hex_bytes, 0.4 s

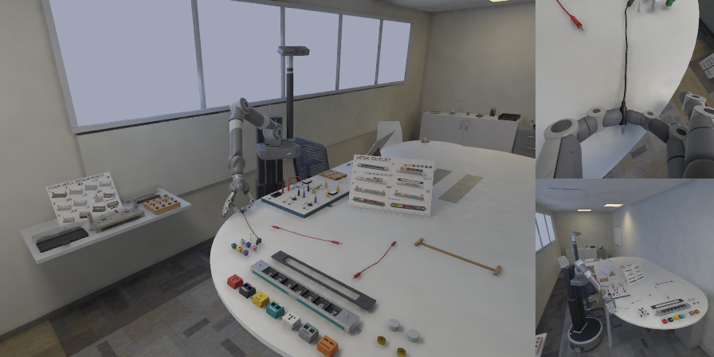R -158 775 1585, 12 81 -57, -95 -8 -32, 4, tips 0 -17 158, 30 96 176, 0 11 161, -30 95 176. Base. Camera 798, -1 35 94, 100 2 0

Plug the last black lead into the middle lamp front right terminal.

79D7737857A67F67F3FF2800800800800800800800800800800800800800800800
